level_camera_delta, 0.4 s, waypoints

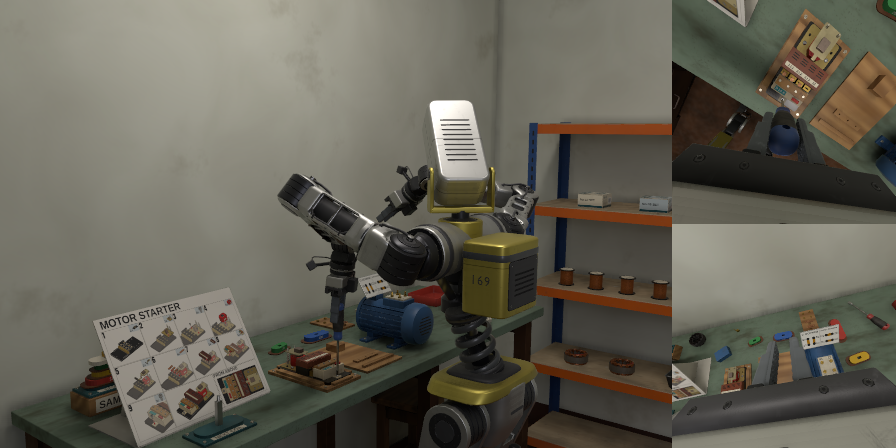R 143 296 2175, -59 62 51, 66 0 75, 17. L 0 528 1895, -11 99 3, 33 1 94, 32. Base. Camera 717, 0 14 99, 100 0 0

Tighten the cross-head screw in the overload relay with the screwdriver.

R499500500500500500500 L499503500500606499491 B501500500
